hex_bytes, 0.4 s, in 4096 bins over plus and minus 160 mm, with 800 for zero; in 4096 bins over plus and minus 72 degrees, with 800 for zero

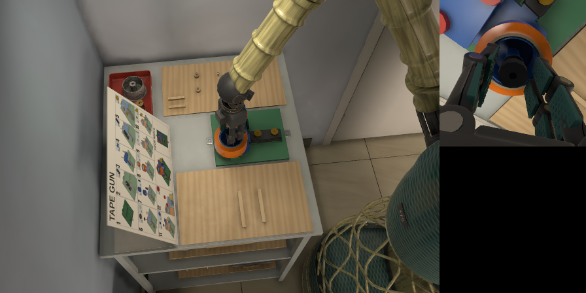R 25 1170 669, -1 100 0, 48 0 -88, 43. Base. Camera 1286, -1 89 46, 100 1 0

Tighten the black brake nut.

8018017F08037FF2CA9C9800800800
